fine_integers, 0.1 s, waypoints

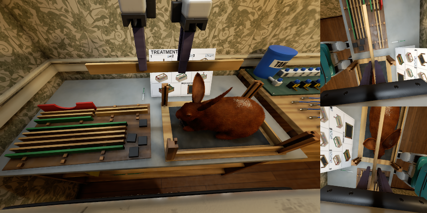R 479 -93 1152, 0 0 -100, -100 0 0, 26. L 479 34 1160, 0 0 -100, 100 0 0, 9. Base. Head -3 50. Camera 147 -4 1340, 64 -3 -76, -5 -100 0
47931,-9318,115164,22173,-22231,-18,2608,47890,3390,116049,-22153,-22243,-53,929,0,0,0,-532,8710

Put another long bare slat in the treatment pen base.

47888,-9368,115242,22180,-22287,-41,8,47886,3382,116086,-22165,-22255,-32,7,10,-23,1,-515,8690
